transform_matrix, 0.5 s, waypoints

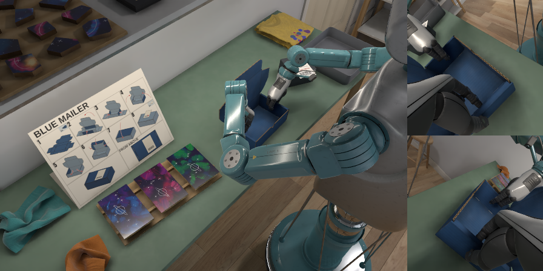R 449 -104 818, 7 -6 -100, 4 100 -6, 0, tips 14 39 124, 16 57 124, 6 46 62. L 457 105 831, 1 37 -93, 1 93 37, 7, tips 18 -35 125, 22 -70 128, 7 -44 70. Base. Camera -34 823 1856, 43 -46 -77, -72 -69 1
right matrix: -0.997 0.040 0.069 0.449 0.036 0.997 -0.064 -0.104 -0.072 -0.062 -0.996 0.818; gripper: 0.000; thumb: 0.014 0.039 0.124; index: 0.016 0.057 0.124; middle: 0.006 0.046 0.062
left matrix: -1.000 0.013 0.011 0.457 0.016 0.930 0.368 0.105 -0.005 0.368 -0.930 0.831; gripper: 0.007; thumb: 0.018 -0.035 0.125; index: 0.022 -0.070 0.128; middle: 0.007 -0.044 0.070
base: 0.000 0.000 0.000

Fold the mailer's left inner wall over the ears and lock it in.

right matrix: -0.997 0.046 0.066 0.450 0.042 0.997 -0.067 -0.107 -0.069 -0.064 -0.996 0.815; thumb: 0.023 0.069 0.109; index: 0.021 0.033 0.112; middle: 0.006 0.045 0.063
left matrix: -1.000 0.020 0.013 0.456 0.023 0.972 0.234 0.106 -0.008 0.234 -0.972 0.831; gripper: 0.000; thumb: 0.017 -0.044 0.123; index: 0.022 -0.057 0.126
